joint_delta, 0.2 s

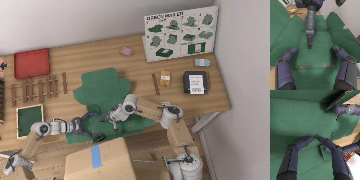R joints 53 9 -75 79 -60 -31 47, 376 22 22, 13 42 -90, -4 91 42, 11, tips 0 -13 144, 0 15 147. L joints 32 32 -52 77 -53 13 107, 357 69 35, 3 -87 -49, -100 -3 0, 105, tips 0 60 146, 0 -61 146. Torso joints 556. Base. Camera 9 -77 1438, 34 -7 -94, -18 -98 0

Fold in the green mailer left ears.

R493501493491514499486523t500478506i500500500 L497535509502486530488502t500502499i500499500
